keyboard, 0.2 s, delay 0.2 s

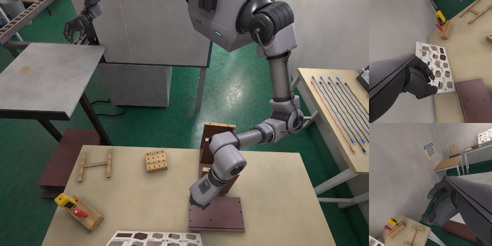R -571 529 966, 12 50 -86, -99 0 -14, 42, tips 15 18 125, 23 76 126, 5 76 125, -13 76 122, -34 76 109. L 91 707 199, 20 97 -11, 92 -15 37, 16, tips 15 -31 125, 22 -62 125, 5 -62 125, -11 -40 66, -27 -37 60. Base. Camera 1855, 3 79 61, 100 -3 0

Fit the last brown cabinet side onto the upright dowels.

L> x1 B 9 35 -2.6
